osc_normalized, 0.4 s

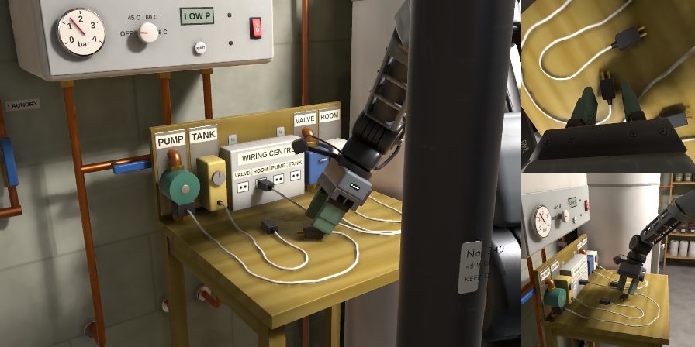R 486 64 34, 5 54 -84, 99 -10 0, 39. Camera -315 355 383, 93 -21 -30, -23 -97 -3

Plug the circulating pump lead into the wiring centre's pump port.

[0.000, 0.019, -0.053, 0.000, 0.000, 0.000, 0.37]
